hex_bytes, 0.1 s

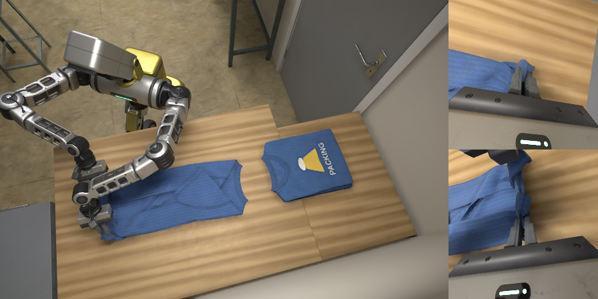R -463 1153 285, 23 77 -59, -96 9 -27, 7. L -422 1151 117, 16 83 -54, -97 3 -25, 8. Base. Camera 1223, 2 93 38, 100 -3 0

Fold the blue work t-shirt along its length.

83B7967BF81C811802EDA8377977B77EA80E802EE1800800800
